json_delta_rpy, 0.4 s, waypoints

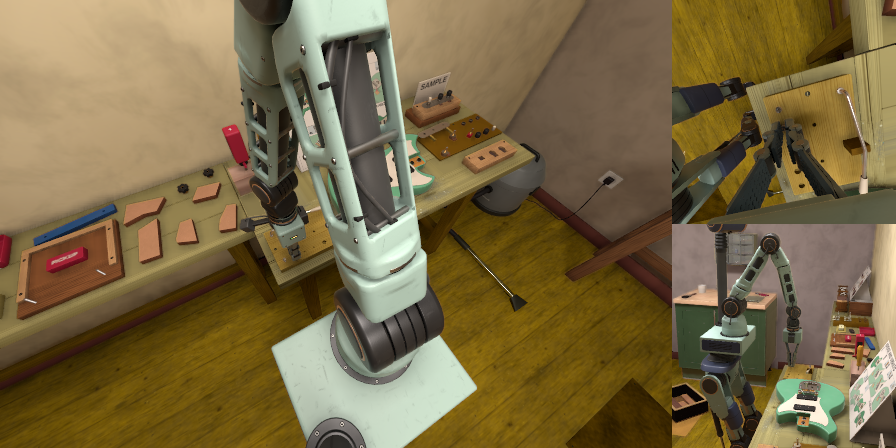R 328 40 25, 0 0 -100, 100 0 0, 7. Base. Camera -18 101 670, 48 -27 -83, -49 -87 0

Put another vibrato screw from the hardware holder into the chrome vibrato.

{"arm": {"position": {"x": 8.1, "y": -11.6, "z": 54.3}, "rotation": {"roll": 0.0, "pitch": -0.1, "yaw": 0.0}, "grip": 0.00}}
